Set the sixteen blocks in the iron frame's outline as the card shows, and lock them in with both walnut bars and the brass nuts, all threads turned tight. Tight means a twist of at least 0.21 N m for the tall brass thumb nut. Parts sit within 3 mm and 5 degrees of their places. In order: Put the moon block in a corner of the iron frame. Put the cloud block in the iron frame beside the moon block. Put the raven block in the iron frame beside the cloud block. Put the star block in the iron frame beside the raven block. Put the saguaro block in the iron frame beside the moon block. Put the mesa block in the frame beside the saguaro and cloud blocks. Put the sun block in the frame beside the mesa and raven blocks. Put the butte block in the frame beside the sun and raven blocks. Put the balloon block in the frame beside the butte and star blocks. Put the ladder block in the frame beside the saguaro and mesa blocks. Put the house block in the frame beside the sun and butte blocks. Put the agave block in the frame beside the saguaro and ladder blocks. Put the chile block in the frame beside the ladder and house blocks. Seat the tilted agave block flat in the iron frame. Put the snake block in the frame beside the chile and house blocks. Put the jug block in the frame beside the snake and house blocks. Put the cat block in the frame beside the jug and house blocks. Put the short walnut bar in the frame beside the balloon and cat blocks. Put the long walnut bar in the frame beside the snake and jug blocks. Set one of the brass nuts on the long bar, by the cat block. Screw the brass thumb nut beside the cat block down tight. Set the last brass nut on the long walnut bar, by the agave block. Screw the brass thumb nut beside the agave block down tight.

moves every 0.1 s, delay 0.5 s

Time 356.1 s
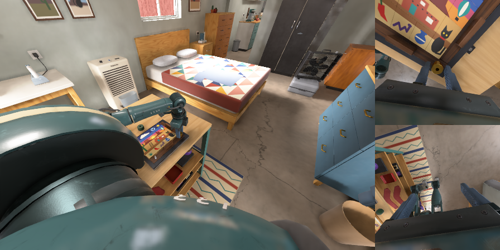C544 R595566256500600500578499437110e625521189 L490631367500600500526500597031e426576327 E539544

L500500501501561499500
L500500501501561499500
L500500501501561499500
L501500501500561499500
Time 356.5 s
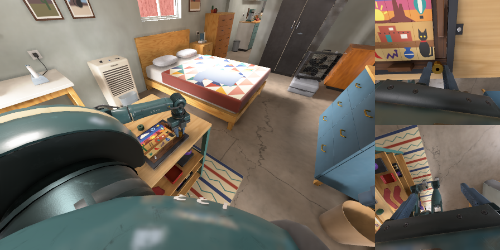C544 R595566256500600500578499437110e625521189 L490631367500600500587500549027e426573328 E539544

L501500501500562499500
L501500501500561499500
L501500501500561499500
L501500500500561499500
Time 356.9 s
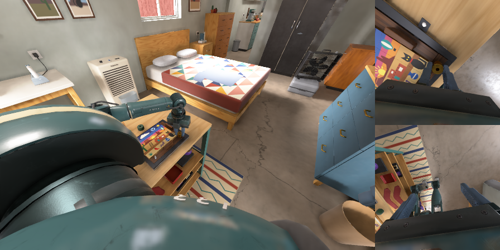C544 R595566256500600500578499437110e625521189 L490632367500600500593500464027e425570330 E539544

L501500500500561499500
L501500500500562499500
L501500500500562499500
L501500500500561499500
